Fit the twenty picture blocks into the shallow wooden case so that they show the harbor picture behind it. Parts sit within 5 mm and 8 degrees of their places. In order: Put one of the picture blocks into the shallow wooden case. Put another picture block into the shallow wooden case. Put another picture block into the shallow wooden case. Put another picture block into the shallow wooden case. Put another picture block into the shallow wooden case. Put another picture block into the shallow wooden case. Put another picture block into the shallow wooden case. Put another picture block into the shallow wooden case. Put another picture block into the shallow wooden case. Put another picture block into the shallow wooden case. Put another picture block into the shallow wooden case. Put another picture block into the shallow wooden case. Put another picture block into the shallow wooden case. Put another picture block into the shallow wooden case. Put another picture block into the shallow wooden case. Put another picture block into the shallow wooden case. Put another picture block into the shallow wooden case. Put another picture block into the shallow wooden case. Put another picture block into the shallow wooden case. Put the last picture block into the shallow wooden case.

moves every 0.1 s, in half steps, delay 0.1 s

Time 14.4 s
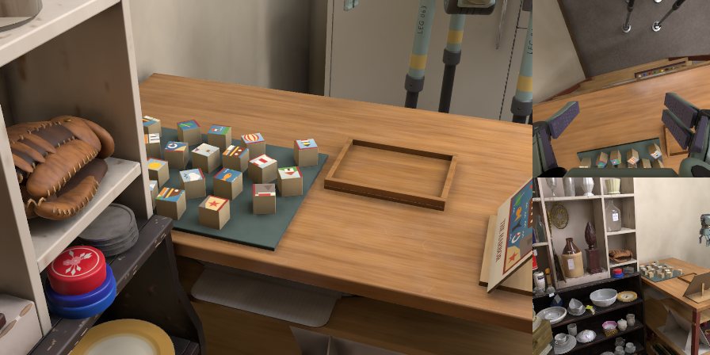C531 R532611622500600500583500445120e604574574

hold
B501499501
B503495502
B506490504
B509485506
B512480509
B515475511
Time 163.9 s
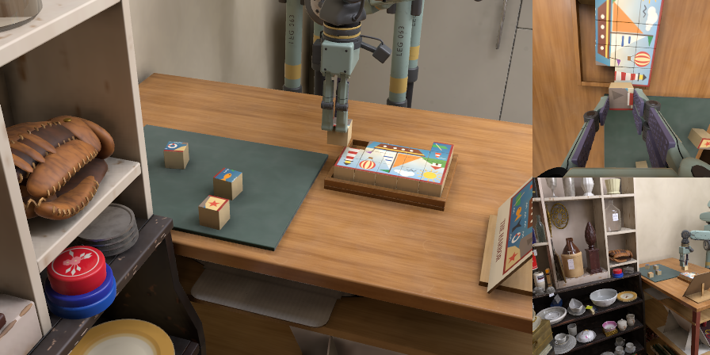C531 R533634530500600498471498404037e604584585

R547512550503508501500
R525508527
R509504511
hold
hold
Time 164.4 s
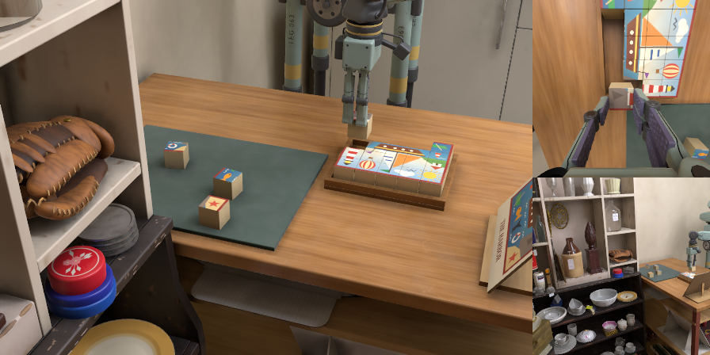C531 R543637542500600500465500406037e614586597

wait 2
R502522499
R503542498
R503550498
R502542499
R500530500
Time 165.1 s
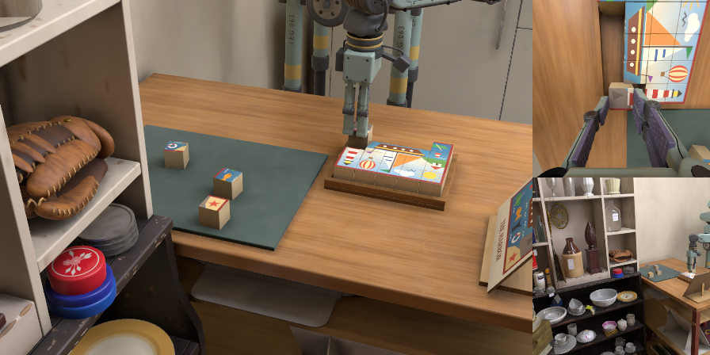C531 R544644541500600500465500406037e615589597

R500518500
R500510500
R500506500500500500517
hold
hold
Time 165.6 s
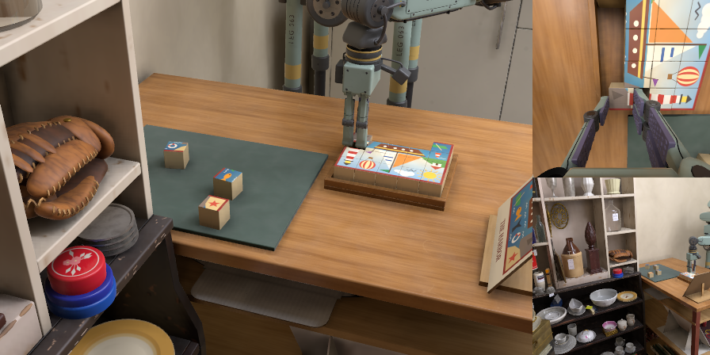C531 R544648541500600500465500406038e615591597

hold
hold
hold
R500498500496500501500
R501496502478500507500
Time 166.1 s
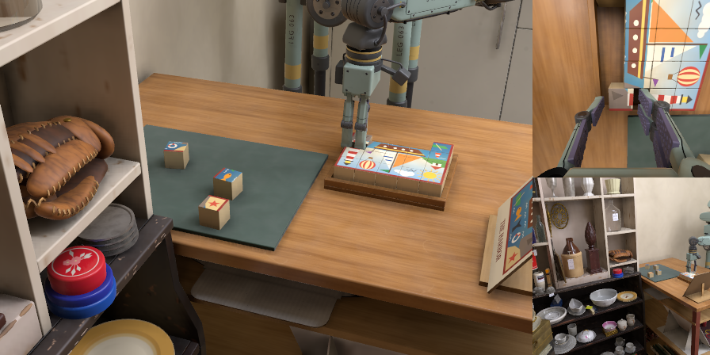C531 R544649541500600500465500406054e615591597

R502496503459500515500e545532573
R501500502453500519500
R496506491458500516500
R489506476473500510500
R486504468
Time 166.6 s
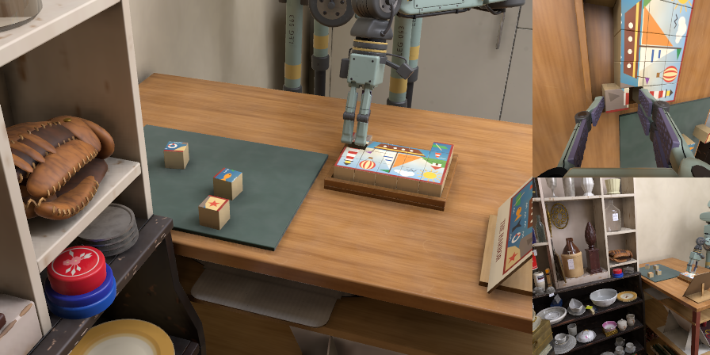C531 R544649540488594468467466412054e624598611

R489500472
R495500484
R498500494
hold
R500500500
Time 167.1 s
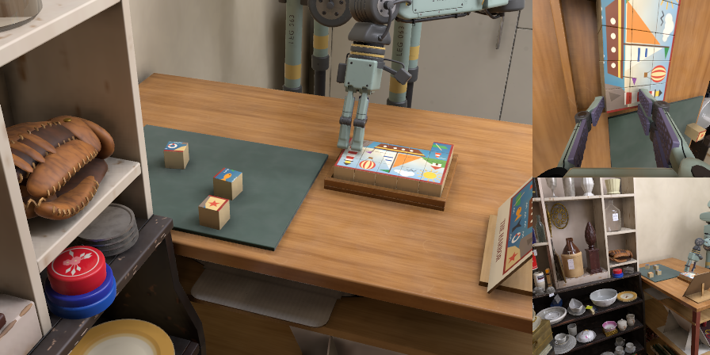C531 R542649536487593466467464413054e623600608

hold
R500496500
R500482500506500498500
R499466498513500494500
R486462493521502491500
R465468482525502491492
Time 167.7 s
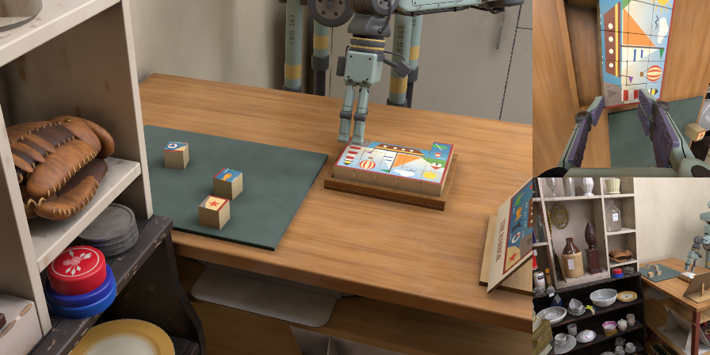C531 R541644535490595472467470411054e621596606

R433472467527504490500
R408476455527506490500
R393482450524506489500
R390488448519506492500
R391496450511506495500
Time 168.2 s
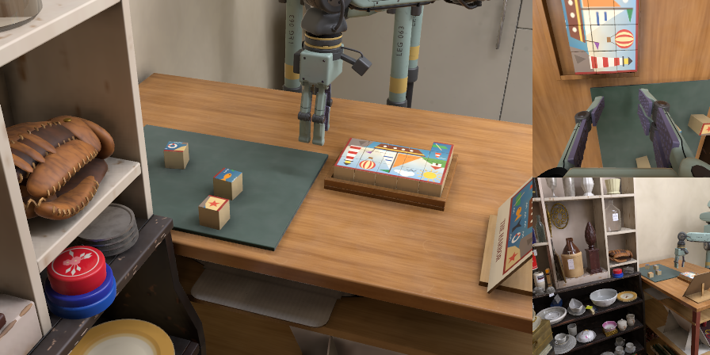C531 R521638526498600495461495408053e601586580

R390502448505506497500e390506424
R390512448502508499500
R395520452
R402524456498506501500
R415522462
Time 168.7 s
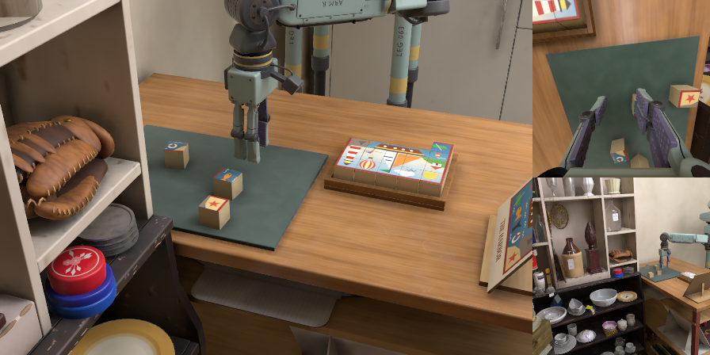C531 R493640513500600501456501410046e572587561

R444518472
R470510484
hold
R499502498
hold
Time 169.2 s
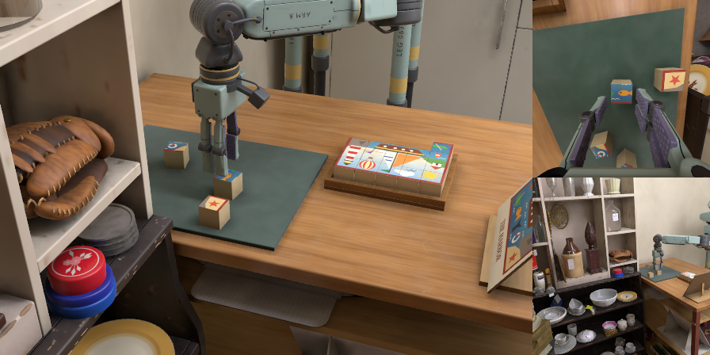C531 R482643508500600500455500411046e558589556

hold
hold
R502518499
R499534498
R499532498
R500514500498502501486
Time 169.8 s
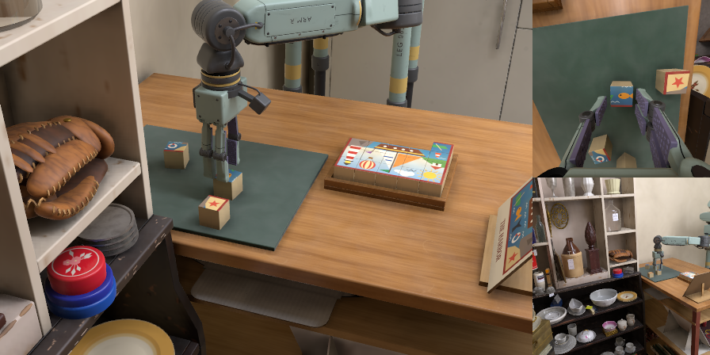C531 R482646508500600500455500411046e559591556

R503504501
R502502499500500500500
hold
hold
hold
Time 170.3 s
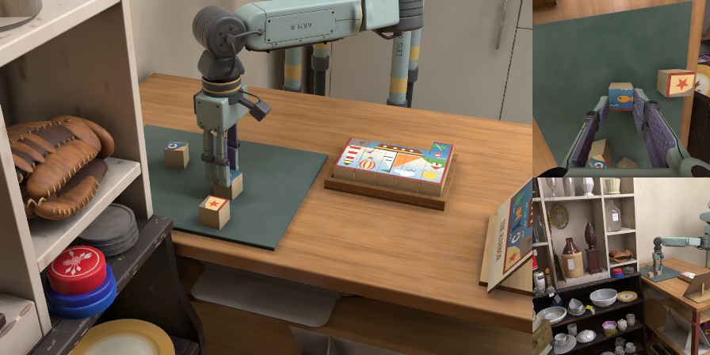C531 R482648508500600500454500411037e559592556

R500478500
R503454501
R506434501500502500500
R516436506500508500500
R547452517500524500500
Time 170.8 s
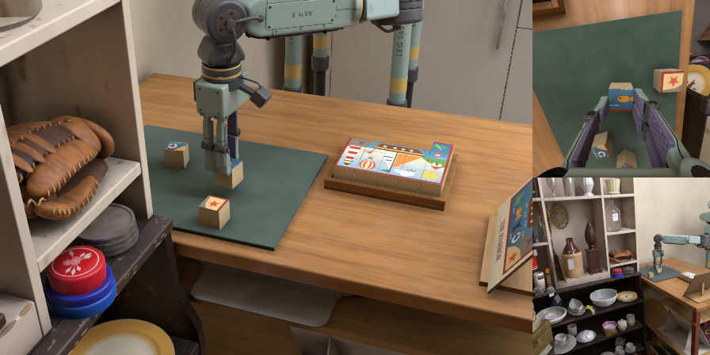C531 R483641508500600500454500411037e559588557

R580474527500542500500
R608490537502556499500
R618494542502562499500e609514543
R621496543502564499500e609520550
R624496543502564499500e604522556
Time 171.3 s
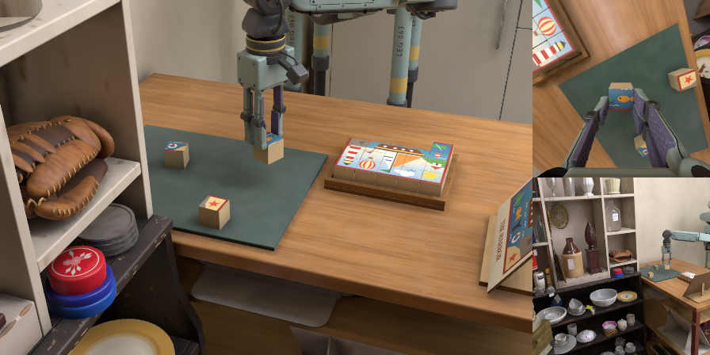C531 R503633515500600499425499434037e579586564

R625500545502566499500
R624502543502566499500e595512576
R624506543502566499500e587498586
R624508543502564499500
R625512545502564499500e575504597
